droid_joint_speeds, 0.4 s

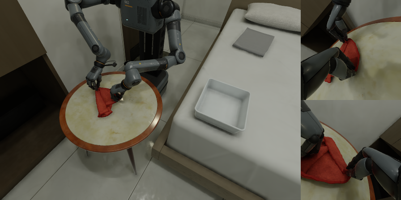R joints 88 35 -101 89 -142 57 -80, 612 -2 599, 20 0 -98, 98 0 20, 0, tips 16 38 124, 24 51 125, 6 50 125, -13 48 121. L joints 24 35 -25 96 65 -70 -37, 579 147 567, 1 -3 -100, -41 91 -3, 0, tips 17 -37 124, 24 -51 125, 6 -54 125, -13 -51 122. Torso joints 402. Camera 1031 609 1285, -57 -29 -77, -49 87 3

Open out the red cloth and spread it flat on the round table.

[0.00, 0.00, 0.00, 0.00, 0.00, 0.00, 0.00, 1.00, 0.000, 0.000, 0.000, 0.000, 0.000, 0.000, 0.000, 0.000, 0.000, 0.000, 0.000, 0.000, 0.00, 0.01, 0.01, 0.01, 0.00, -0.01, 0.01, 1.00, 0.001, -0.017, -0.006, 0.001, 0.007, -0.003, 0.000, 0.005, -0.001, 0.000, 0.005, -0.002, 0.000]
